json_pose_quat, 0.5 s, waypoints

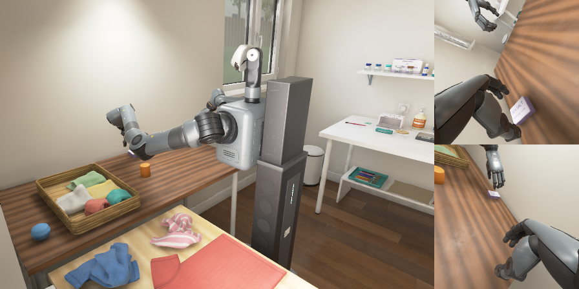R 514 -184 887, -6 -3 -100, 90 42 -7, 50, tips 17 14 124, 27 80 125, 6 80 125, -16 80 121. L 729 154 836, 42 -5 -91, 9 100 -1, 72, tips 17 -3 124, 28 -91 125, 6 -91 124, -17 -92 121. Base. Camera -560 910 1378, 61 -70 -36, -75 -66 2
{"right": {"position": [0.514, -0.184, 0.887], "rotation": [0.020, -0.536, -0.843, 0.028], "gripper": 0.050, "thumb": [0.017, 0.014, 0.124], "index": [0.027, 0.080, 0.125], "middle": [0.006, 0.080, 0.125], "ring": [-0.016, 0.080, 0.121]}, "left": {"position": [0.729, 0.154, 0.836], "rotation": [0.215, 0.045, 0.976, -0.014], "gripper": 0.072, "thumb": [0.017, -0.003, 0.124], "index": [0.028, -0.091, 0.125], "middle": [0.006, -0.091, 0.124], "ring": [-0.017, -0.092, 0.121]}, "base": [0.000, 0.000, 0.000]}

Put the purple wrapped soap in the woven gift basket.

{"right": {"thumb": [0.017, 0.013, 0.124], "index": [0.026, 0.079, 0.125], "middle": [0.006, 0.079, 0.125], "ring": [-0.015, 0.079, 0.121]}, "left": {"position": [0.746, 0.133, 0.817], "rotation": [0.226, 0.080, 0.971, -0.020], "thumb": [0.017, -0.002, 0.124], "middle": [0.006, -0.091, 0.125]}}
